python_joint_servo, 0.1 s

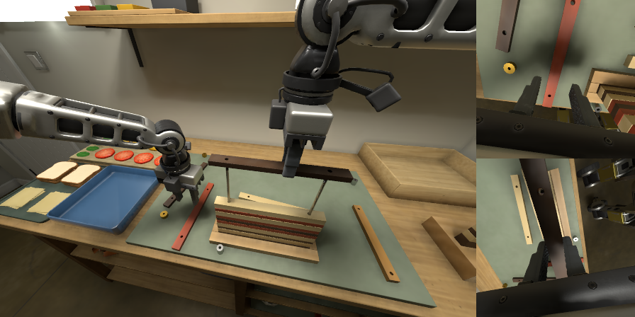R joints 122 33 -96 112 -61 91 -2, 351 -93 313, 0 0 -100, -98 18 0, 23. L joints 111 34 -125 106 -78 64 48, 427 151 119, 0 0 -100, -26 -97 0, 43. Torso joints 465. Base. Head 0 38. Camera 126 0 501, 79 0 -61, 0 -100 0
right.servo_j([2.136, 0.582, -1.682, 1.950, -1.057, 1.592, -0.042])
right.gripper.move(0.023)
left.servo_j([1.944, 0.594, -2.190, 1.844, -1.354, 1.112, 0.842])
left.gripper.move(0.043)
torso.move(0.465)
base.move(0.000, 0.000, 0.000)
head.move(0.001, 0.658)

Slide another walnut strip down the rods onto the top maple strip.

right.servo_j([2.123, 0.583, -1.688, 1.960, -1.073, 1.579, -0.038])
right.gripper.move(0.000)
